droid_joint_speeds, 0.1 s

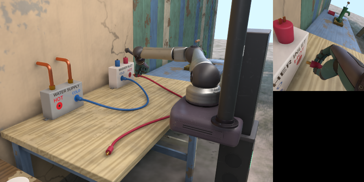R joints 65 86 85 65 -126 73 106, 641 -442 69, 34 -5 -94, -3 -100 4, 15, tips 14 31 124, 24 61 125, 7 62 125, -10 43 56, -22 42 51. Torso joints 677. Base. Camera -169 921 521, 49 -81 -34, -86 -52 0

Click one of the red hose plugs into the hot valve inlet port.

[0.00, 0.00, 0.00, 0.00, 0.00, 0.00, 0.00, 1.00, 0.000, 0.000, 0.000, 0.000, 0.000, 0.000, 0.000, 0.000, 0.000, 0.000, 0.000, 0.000, 0.000, 0.000, 0.000, 0.000, 0.000, 0.000, 0.00]
